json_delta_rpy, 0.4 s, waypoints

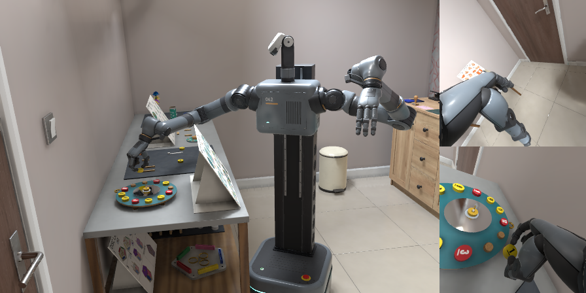R 441 -621 82, -2 -2 -100, 91 -42 -1, 13, tips 17 25 108, 26 65 110, 6 44 67, -13 42 60. L 476 374 357, 0 0 -100, -100 0 0, 96, tips 17 13 122, 29 -106 123, 6 -107 125, -18 -107 121. Base. Camera 1896 460 736, -87 -39 -30, -39 92 -5

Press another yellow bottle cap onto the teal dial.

{"right": {"position": {"x": 60.3, "y": 0.9, "z": -31.1}, "rotation": {"roll": -0.6, "pitch": -0.9, "yaw": -22.2}, "grip": 0.00, "thumb": {"thumb_x": 3.1, "thumb_y": 17.0, "thumb_z": -8.0}, "index": {"index_x": -1.0, "index_y": -17.0, "index_z": -10.0}, "middle": {"middle_x": 0.0, "middle_y": 1.0, "middle_z": -1.6}, "ring": {"ring_x": 0.0, "ring_y": 1.0, "ring_z": -1.6}}, "left": {"position": {"x": 0.2, "y": 0.1, "z": -0.2}}, "base": {"forward": -0.1, "left": 0.0, "turn_left": 0.0}}
